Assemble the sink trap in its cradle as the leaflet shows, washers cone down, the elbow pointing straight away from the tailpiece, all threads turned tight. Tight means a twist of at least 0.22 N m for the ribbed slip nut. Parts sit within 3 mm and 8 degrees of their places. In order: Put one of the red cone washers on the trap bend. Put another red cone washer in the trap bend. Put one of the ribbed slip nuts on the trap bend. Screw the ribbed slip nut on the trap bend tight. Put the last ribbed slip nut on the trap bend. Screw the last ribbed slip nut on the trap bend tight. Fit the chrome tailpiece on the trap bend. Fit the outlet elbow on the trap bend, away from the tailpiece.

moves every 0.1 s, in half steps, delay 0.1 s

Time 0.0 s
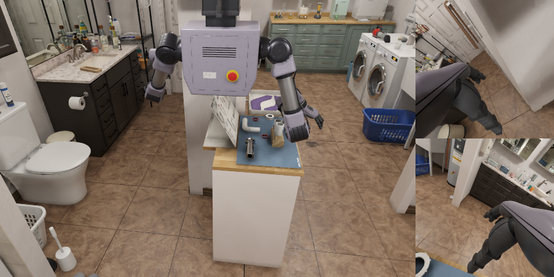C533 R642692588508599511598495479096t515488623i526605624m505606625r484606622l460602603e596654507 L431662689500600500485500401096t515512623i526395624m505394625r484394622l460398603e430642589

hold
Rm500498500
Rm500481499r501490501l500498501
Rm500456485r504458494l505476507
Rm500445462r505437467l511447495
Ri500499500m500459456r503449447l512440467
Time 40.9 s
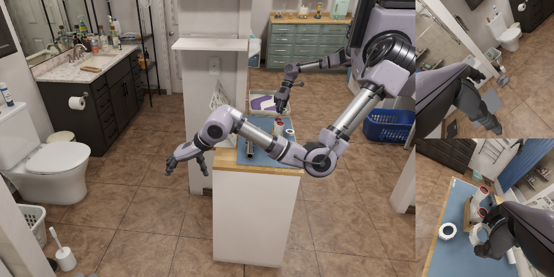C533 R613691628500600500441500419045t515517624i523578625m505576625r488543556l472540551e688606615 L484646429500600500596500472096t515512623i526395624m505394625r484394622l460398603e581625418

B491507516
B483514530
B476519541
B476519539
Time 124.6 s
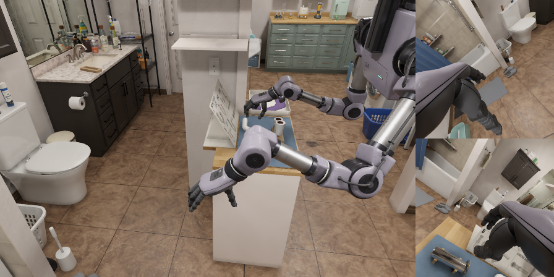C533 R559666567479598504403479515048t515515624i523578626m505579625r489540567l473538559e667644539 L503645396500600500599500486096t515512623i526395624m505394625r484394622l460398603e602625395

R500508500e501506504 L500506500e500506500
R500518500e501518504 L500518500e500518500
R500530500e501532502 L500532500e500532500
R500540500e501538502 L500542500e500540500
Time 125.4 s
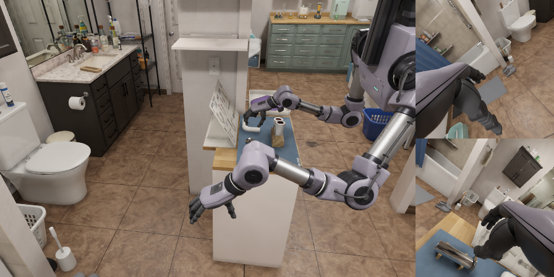C533 R559680567479598504403479515048t515515624i523578626m505579625r489540567l473538559e668654539 L503659396500600500599500486096t515512623i526395624m505394625r484394622l460398603e603636396

R500540500e501542502 L502538499e500542500
R500540500e501542502 L500540500e500542500
R500542500e501540502 L500542500e500540500
R500540500e501540502 L500542500e500540500
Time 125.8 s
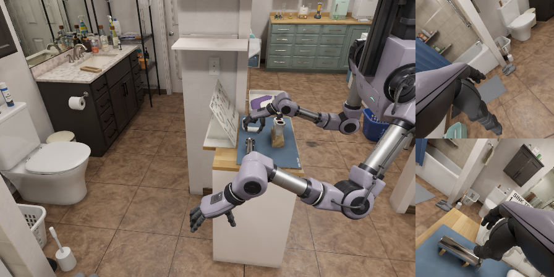C533 R559689567479598504403479515048t515515624i523578626m505579625r489540567l473538559e668664539 L503668396500600500599500486096t515512623i526395624m505394625r484394622l460398603e603645396

R500538500e501540502 L500538500e500540500
R500540500e501540502 L500540500e500540500
R500538500e501540502 L500538500e500540500
R500540500e501540502 L500540500e500540500
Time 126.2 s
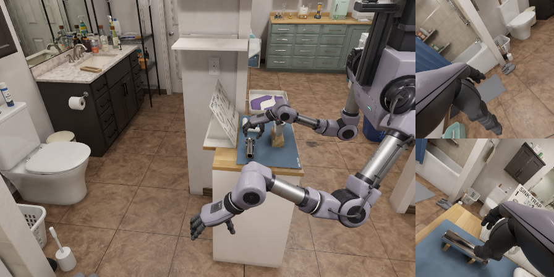C533 R559698567479598504403479515048t515515624i523578626m505579625r489540567l473538559e668672539 L503677396500600500599500486096t515512623i526395624m505394625r484394622l460398603e603654396

R500534500e499540503 L500532500e497538499
R500524500e497538503 L500524500e497534497
R500510500
hold
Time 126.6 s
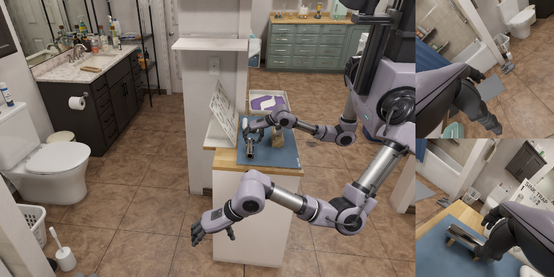C533 R559704567479598504403479515048t515515624i523578626m505579625r489540567l473538559e668681540 L503684396500600500599500486096t515512623i526395624m505394625r484394622l460398603e602663395

hold
L500504500
hold
hold
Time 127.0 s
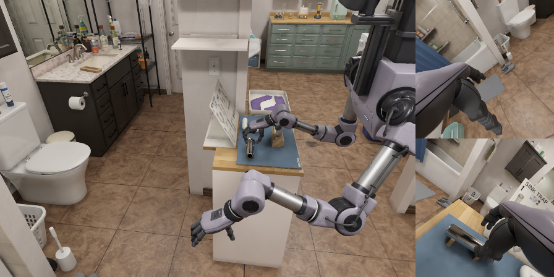C533 R559704567479598504403479515048t515515624i523578626m505579625r489540567l473538559e667682539 L503683396500600500599500486096t515512623i526395624m505394625r484394622l460398603e602663395

R500510500
R498520501
R497532499
R497542499498500501500
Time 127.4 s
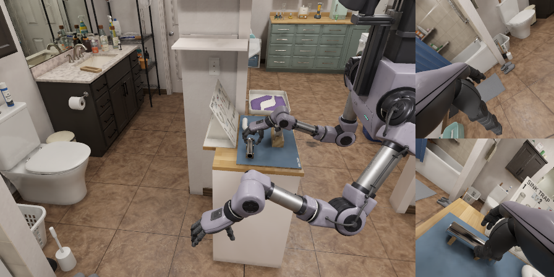C533 R559707567479598504403479515048t515515624i523578626m505579625r489540567l473538559e668682539 L503683396500600500599500486096t515512623i526395624m505394625r484394622l460398603e602663395

R498540501
R499536503
R498526501
R499516498
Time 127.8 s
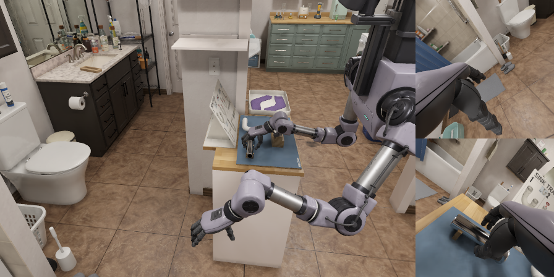C533 R558715567479598503403479515048t515515624i523578626m505579625r489540567l473538559e669682539 L503683396500600500599500486096t515512623i526395624m505394625r484394622l460398603e602663395

R500508500
hold
hold
Rt500501500i500498500m500499500
Rt500504500i500495500m500496500
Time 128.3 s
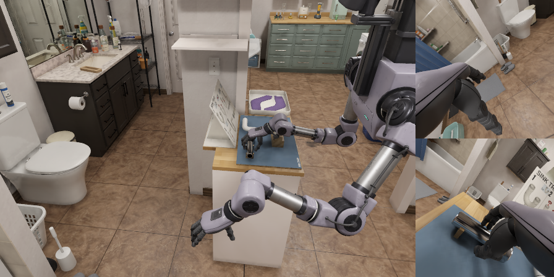C533 R558717567479598503403479515048t515515624i523578626m505579625r489540567l473538559e669682539 L503683396500600500599500486096t515512623i526395624m505394625r484394622l460398603e602663395

Rt500508500i499492500m500492500
Rt500510500i499490500m500490500
Rt500511500i499489500m500489500
Rt500510500i499494500m500490500
